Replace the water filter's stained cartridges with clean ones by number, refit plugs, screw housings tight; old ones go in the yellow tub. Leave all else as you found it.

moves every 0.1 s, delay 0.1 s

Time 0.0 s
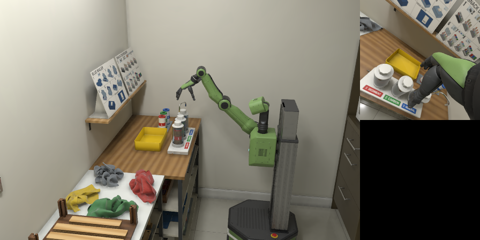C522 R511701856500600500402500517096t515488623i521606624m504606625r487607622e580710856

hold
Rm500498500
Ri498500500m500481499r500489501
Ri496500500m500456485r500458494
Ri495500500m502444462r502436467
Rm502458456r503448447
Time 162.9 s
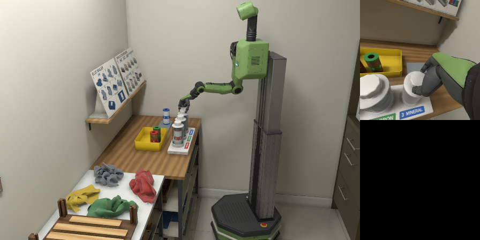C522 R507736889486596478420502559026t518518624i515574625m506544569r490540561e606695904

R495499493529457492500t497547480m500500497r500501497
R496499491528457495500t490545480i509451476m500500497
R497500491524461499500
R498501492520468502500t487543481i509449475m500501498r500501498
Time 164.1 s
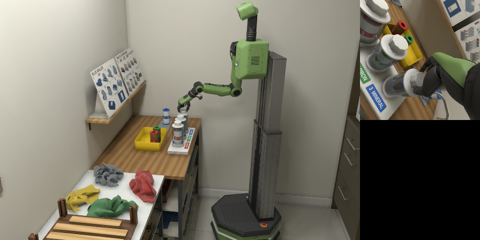C522 R506735887493595530402499478027t512517624i518574625m506545563r490543555e603698897

R498498503490516498500t501499499i499505500
R498497504486524499500t501499499i500505500
R498498504483527500500t503488499i500512500m500499504r500499504
R499499504484526501500t503480500i499519501m500499507r500499505
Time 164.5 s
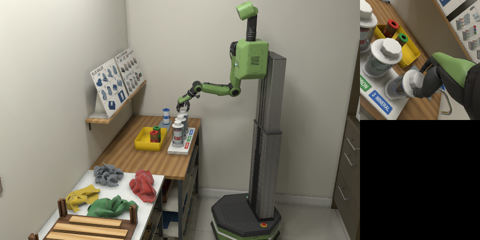C522 R506735888499598519400499498033t512514624i516579625m506544564r490542556e601697898

R501499502487521502500t502485501i499514501m500499507r500499505
R507500493493508502500t501494501i499505500m500500506r500499506
R513502483498495502500t500501500
R516502480502488502500t500502500
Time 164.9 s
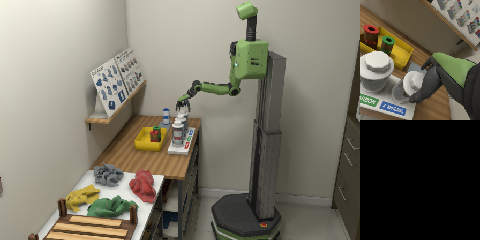C522 R507735887500600501403499526057t515497624i515595626m506543572r490540562e602697899

R516502483503487503500t500502500m500500501
R517502488503488504500r500500501
R518504493503489504500
R513510500
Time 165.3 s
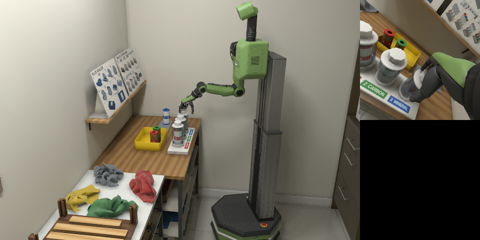C522 R513736880495600504401495509054t515499624i515594626m506543574r490540565e610697896

R508514504501498501500
R509512504500499502500
R516510505500498502500
R519508509499499502500
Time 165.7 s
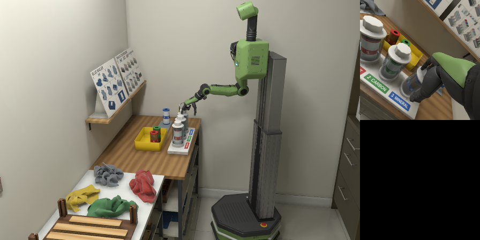C522 R517738881490599505401490502056t515499624i515598625m506543574r490540566e617696898

R519506513498501502500i499490502
R515505518496505501500i497487502
R510505522496508499500i494485502
R502505526495511497500i491485501
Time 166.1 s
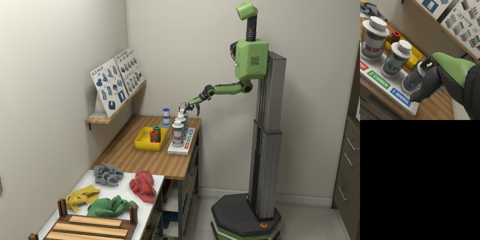C522 R523739883484599502401484502058t515500624i523602624m506543574r490540566e625692905

R494506528495513496500i489489501
R485508524496515494500i491496500
R479509514497514492500i494502500
R478509504499512491500i496507499
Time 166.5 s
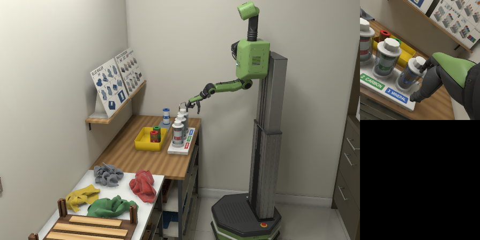C522 R523737891484599497403485516048t515500624i514583626m506543574r490540566e623688913

R479509496500508491500i499507499
R481508490502503491500i500506499
R483507486503498492500i501503500
R488507483503493494500
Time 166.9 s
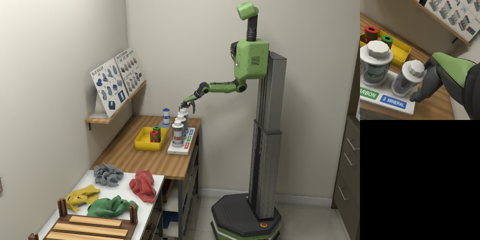C522 R514738891491600498404492527054t515500624i511594624m506543574r490540566e613693907

R495507481504490496500i502499501
R502507481504489498500i503498501
R508507482503489499500i504496502
R514506485503490500500i505494502
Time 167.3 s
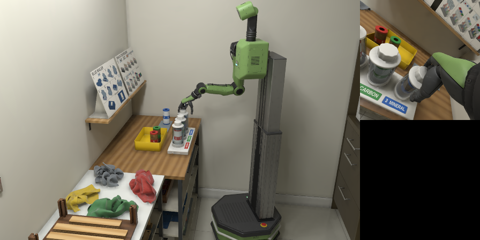C522 R511738885494600503401493514056t515500624i511598624m506543574r490540566e610696900

R519506488502492501500i505492503
R522507493501494501500i504489503
R524507499500496502500i503487503
R522507506499499501500i501485503
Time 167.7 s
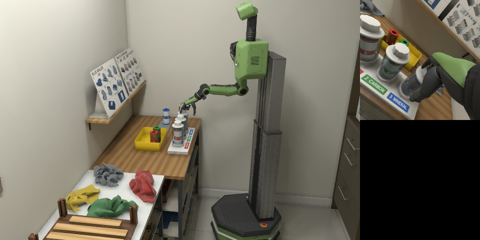C522 R517738881489599505401489502058t515500624i516602624m506543574r490540566e617696899

R520506512497502501500i500483502
R515507518496505500500i497482502
R509507523496508498500i494482501
R501507525496511496500i492485501
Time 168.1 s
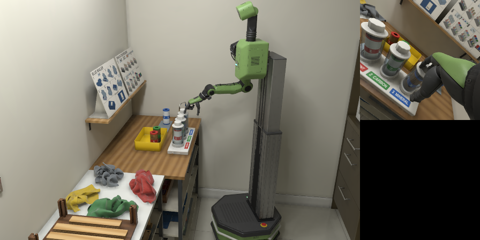C522 R523738883483599501401483502055t515500624i524597626m506543574r490540566e625691907

R493509525496513494500i491490500
R485510519496514493500i494497500
R480510510497514492500i495504500
R479510502499511491500i497508500
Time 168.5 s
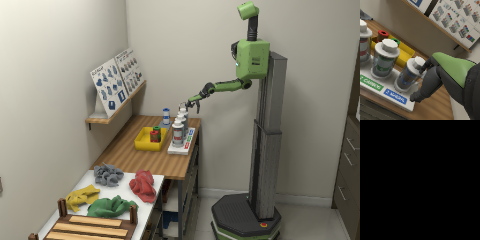C522 R522737891484599497403485517046t515500624i515579626m506543574r490540566e622688913

R479510495501507490500i499512500
R479510488502502491500i500513499
R483510483503497493500i501509499
R490508481504492495500i503504500
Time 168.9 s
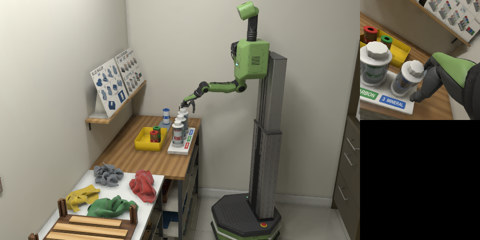C522 R514737891492600499404492527053t515500624i512592625m506543574r490540566e612693907

R497507480504490496500i504502500
R504507481504489497500
R509507483503489499500i504498501
R515507486503490501500i504495502
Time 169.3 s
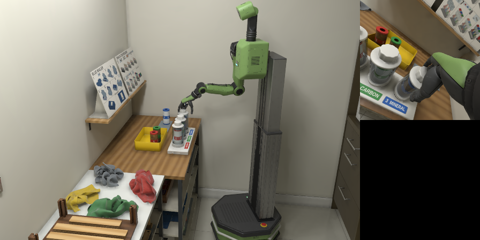C522 R512737885494600503401494514057t515500624i513600624m506543574r490540566e609696900

R519506489502492501500i504492503
R522506494501495501500i504489503
R523506500499497502500i503486503
R522507508498500502500i501484503
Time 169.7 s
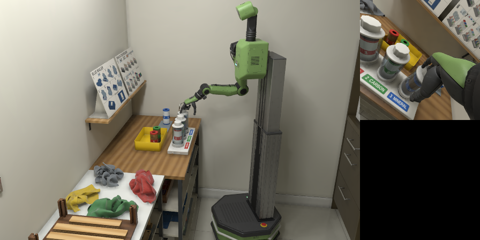C522 R517738881489599505401489502059t515500624i516604624m506543574r490540566e617696900

R519507513497502501500i500483503
R513506518496505499500i497482503
R507506523496509498500i494481502
R500507525496512496500i491483501
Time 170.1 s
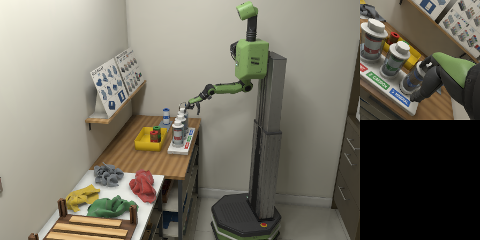C522 R523737884483599501401483503056t515500624i526599625m506543574r490540566e625691907

R492509525496514494500i490489500
R484510519497515492500i493496500
R479511510498514491500i495503500
R477511500499511491500i495508500
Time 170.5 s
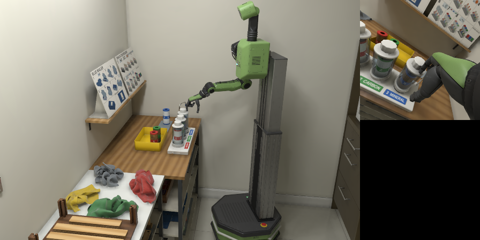C522 R522736891484599497403485518046t515500624i516579626m506543574r490540566e622688914

R479509495500507491500i497513499
R484501494501505493500i499513499
R488490495500505494500i500509499
R480478491501504494500i501506499
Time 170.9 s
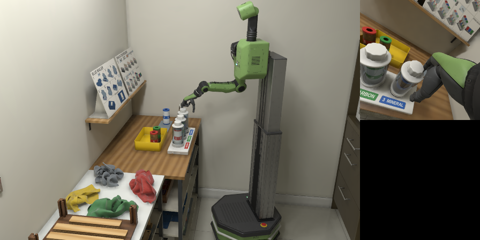C522 R514735892492600498405493529052t515500624i512590625m506543574r490540566e612693908

R474473488502502493500i503502500
R480481490
hold
hold
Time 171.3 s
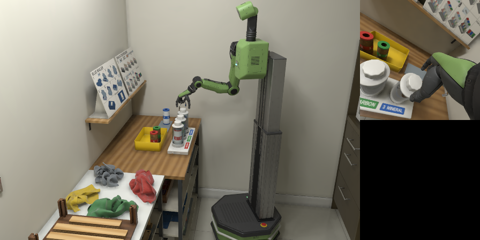C522 R506727888499600500405499533054t515500624i514595625m506543574r490540566e599696901

hold
hold
hold
hold
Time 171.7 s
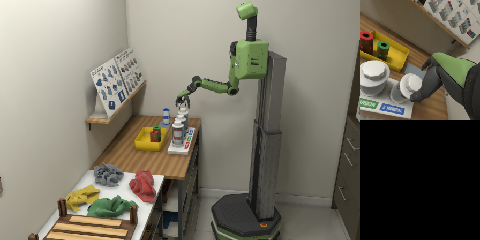C522 R506727888500600500405500533054t515500624i515594625m506543574r490540566e599696901

R499501500
hold
hold
hold
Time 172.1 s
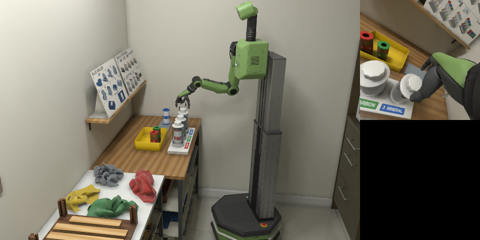C522 R506727888500600500405500533054t515500624i515594625m506543574r490540566e599696901

hold
Rt500499500i501500500m500500501
Rt500497500i503503500m499501512
Rt500493500i505508500m498515535
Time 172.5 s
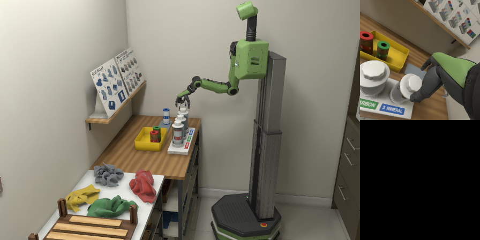C522 R506727888500600500405500533054t515500624i515594625m506543574r490540566e599696901

Rt500490499i507510499m499537547
Rt500491499i506508499m501558538
Rm502548517
Rm502530502
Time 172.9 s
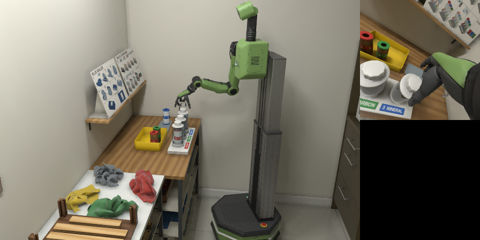C522 R506727888500600500405500533086t515490624i522604625m505577623r490540566e599696901

hold
hold
hold
R500501500499502500500t500503501i500499500m500499500
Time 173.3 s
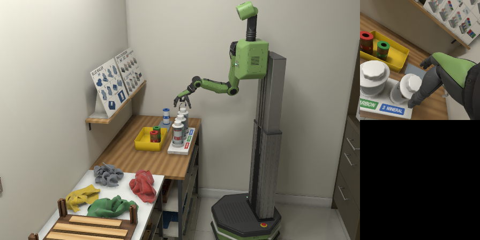C522 R506727888500600500405500533096t515488623i523606624m507606625r490540566e599696901

R501505501493511503500t500514501i500491501m500490500
R502510503485521506500t500517501i500485501m500487500
R504515505477529510500i500486500m500488500
R505516506473533513500t500512500i500488500m500488500
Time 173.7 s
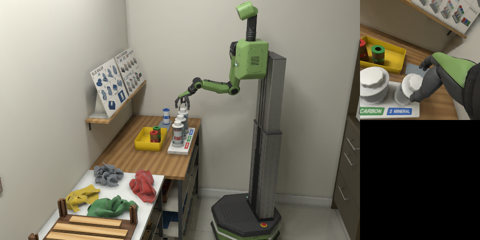C522 R506730888493599487414501551078t515502624i523594625m507596625r490540566e601696902

R504512505476531509500t500513500i500487500m500488500
R502506503482526503500t500514500i500487500m500488500
R500502501490516500500t500512500i500488500m500488500
R500502500496508499500t501498500i500488500m499500500
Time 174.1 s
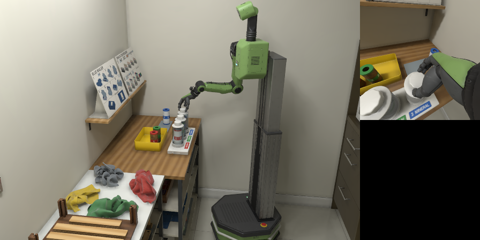C522 R507733889472589465440513579053t513514624i523578625m507586625r490540566e607694906

R500502499i500489500
R500502499500499499500t503517498i500495499m498491499r500500499
R500502498505491500500t504538490i499489496m499482496r500500497
R500501497510483501500t505551481i498481493m499475493
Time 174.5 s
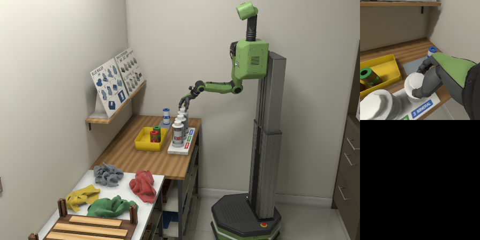C522 R506733890472589465442513580050t515513624i524571625m507585625r490540566e607694906

R498500495518475496500m499474493r500500497
R496499495524469491500t502549481i497477493m499471491r500500497
R494500495527464489500t502546482i497473492m499483495
R494501495527461489500t501544482i497471490m500484495r500500497
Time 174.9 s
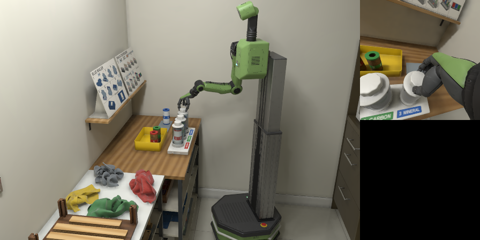C522 R507733888489598482417501556040t516520623i523575625m505574624r490540562e605695904

R495502496527460492500r500501497
R497502496526461495500t505543483
R499503497524463498500i496471491m500483494r500501497
R501503499522466501500
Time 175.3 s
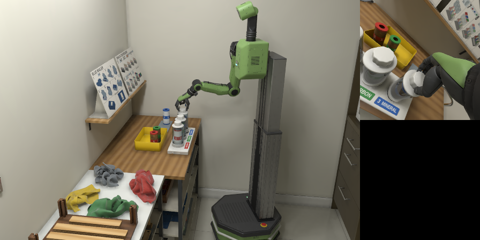C522 R506733887500599515400499505040t511520623i525574625m506575625r490541558e600697899

R503504500519470503500
R502504501516476503500t507544482i496472491r500501499
R501503502511485502500
hold
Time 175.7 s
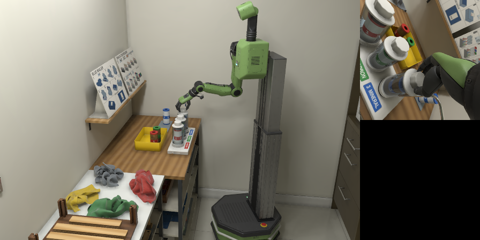C522 R506733886487593536405499468040t512519623i524574625m506574625r490542556e604698897

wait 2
Rt503524494i499485497m500491497
R499502504500501499500t501500500i500499500m500499500
R498503505494510497500t500499500i500501500m500502500
R497505506487521496500t500498500i499503500m500503500
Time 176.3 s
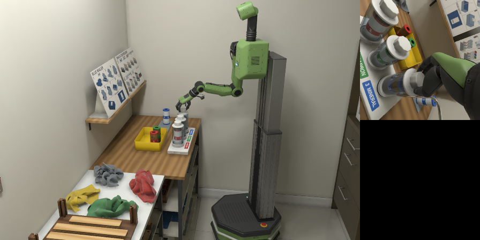C522 R506733886486592537406499466041t512518624i524574625m505575625r490542556e605698897

R497504506481530497500t501498500i500504500m500504500
R498502506479534498500t502492500i500509500m500508500r500499502
R499501507480533500500t502492500i500512500m501510500r500499505
R500500506483528501500t502495500i500512500r500499505
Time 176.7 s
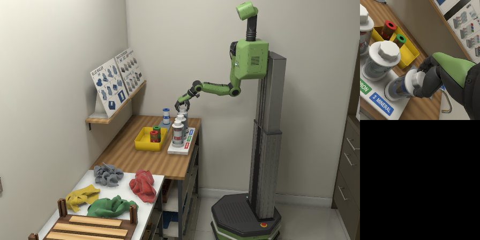C522 R506734887499599516400499503050t512514624i524578625m505580625r490542556e601697898

R500500504490517501500t502500500i500503500m501502500r500499506
Rt501501501i500497501m500497501r500499505
Rt501501501r500499504
Rm500498500
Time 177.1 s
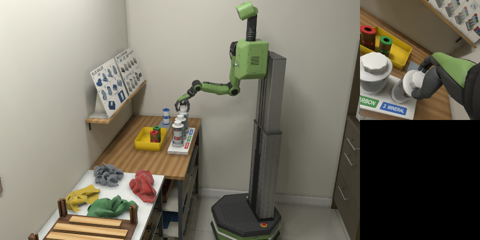C522 R506735888500600500405500530062t515509624i524587625m506586625r490540563e601696900

Rr500500501
Rt500504500i500497500m500495500
R500499500t500511500i500489500m500488500
Rt500511500i500488500m500488500
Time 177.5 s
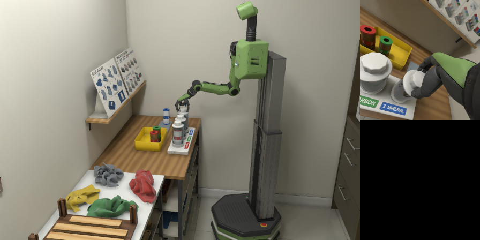C522 R506735888500600500404500530056t515511625i524582626m506582626r490540566e601696900

Rt500498500i500488500m500487500
Rt500504499i500498499m500497499
Rt501521496i499494498m500494497r500501498
R501500499t503537491i498490497m499490496r500500497
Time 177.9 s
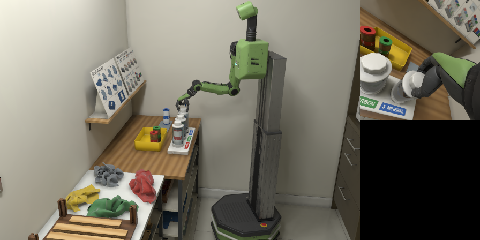C522 R506734888500600500404500529045t515513625i524573625m506573626r490540566e600696900

R500497499500501500500t503537489i498485496m499486495r500500497
R500494499t503536489i498481495m499482494r500500497
R500494499i498479495m500481494r500500497
hold
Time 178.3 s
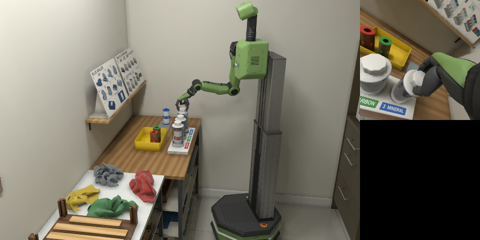C522 R506733888500600500405500530041t515518624i524575625m505574625r490540562e600696900

R500498499i498480495r500501497
hold
R500497500
R500488500500502500500r500501498
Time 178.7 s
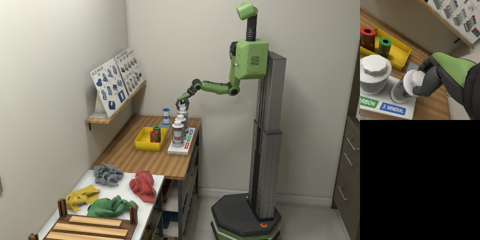C522 R506732888500600500405500530041t515518624i524574625m506574625r490541558e600696901

R500475500500504500500
R500459499500506500500
R500448499500508500500r500501499
R499441500500509500500
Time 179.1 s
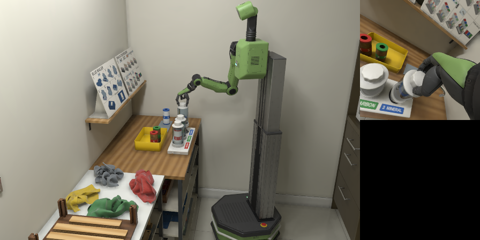C522 R506720888500600500407500536041t515518624i524574625m506574625r490542557e597696902

R497439500500509500500
R486444501500507500500
R474449500500504499500
R466458490500497499500
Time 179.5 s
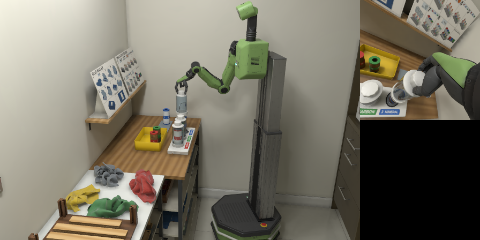C522 R502697889499600500412499547041t515518624i524574625m506574625r490543556e582693902

R468466477500488500500
R485479460500479500500
R505491449500474500500
R520501449500474501500
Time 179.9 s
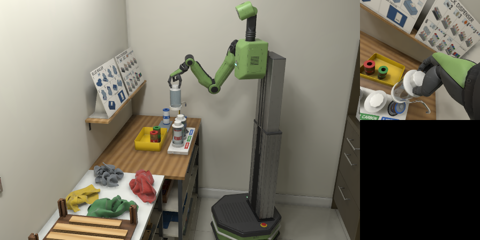C522 R493685877501600500404501528041t515518624i524574625m506574625r490543556e564689891

R524506458500478501500
R517506475500487500500
hold
hold
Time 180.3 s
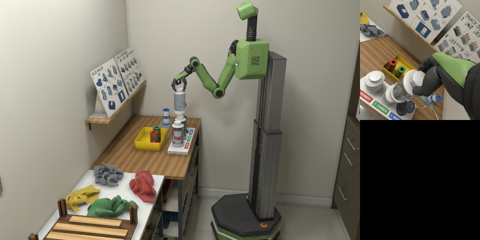C522 R500687863500600500400500502041t515518624i524574625m506574625r490543556e570694877

hold
R500499499500500500500 B500500501
B500500511
B500500529
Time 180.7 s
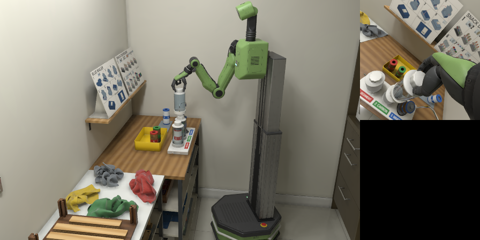C522 R500687863500600500400500502041t515518624i524574625m506574625r490543556e570694876

B500500547
R499500498 B500500554
B500500550
R500499499500500500500 B500500535
